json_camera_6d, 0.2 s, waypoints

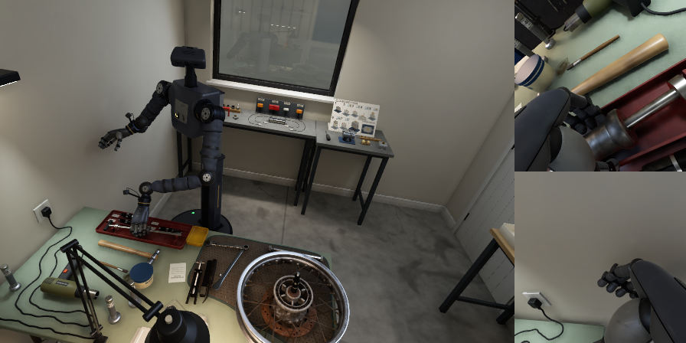R -808 -134 1552, -26 89 -37, -96 -22 15, 78, tips 15 0 124, 21 93 126, 4 93 125, -12 94 122, -28 95 107. L -619 305 1492, -13 83 54, 7 -54 84, 48, tips 15 -15 124, 21 -78 126, 4 -78 125, -13 -79 121, -27 -81 109. Base. Camera 1157, 11 -83 -54
{"right": {"position": [-0.808, -0.134, 1.552], "rotation": [-0.053, -0.394, -0.918, -0.965, -0.218, 0.149], "gripper": 0.078, "thumb": [0.015, 0.000, 0.124], "index": [0.021, 0.093, 0.126], "middle": [0.004, 0.093, 0.125], "ring": [-0.012, 0.094, 0.122], "little": [-0.028, 0.095, 0.107]}, "left": {"position": [-0.619, 0.305, 1.492], "rotation": [-0.989, -0.146, -0.007, 0.074, -0.539, 0.839], "gripper": 0.048, "thumb": [0.015, -0.015, 0.124], "index": [0.021, -0.078, 0.126], "middle": [0.004, -0.078, 0.125], "ring": [-0.013, -0.079, 0.121], "little": [-0.027, -0.081, 0.109]}, "base": [0.000, 0.000, 0.000]}

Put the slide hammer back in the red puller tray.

{"right": {"position": [-0.808, -0.134, 1.552], "rotation": [-0.053, -0.394, -0.918, -0.965, -0.218, 0.149], "gripper": 0.078, "thumb": [0.015, 0.000, 0.124], "index": [0.021, 0.093, 0.125], "middle": [0.004, 0.093, 0.124], "ring": [-0.013, 0.094, 0.121], "little": [-0.028, 0.095, 0.107]}, "left": {"position": [-0.619, 0.304, 1.492], "rotation": [-0.989, -0.147, -0.007, 0.074, -0.538, 0.839], "gripper": 0.043, "thumb": [0.015, -0.019, 0.124], "index": [0.021, -0.073, 0.126], "middle": [0.004, -0.074, 0.125], "ring": [-0.013, -0.075, 0.121], "little": [-0.028, -0.076, 0.109]}, "base": [0.000, 0.000, 0.000]}
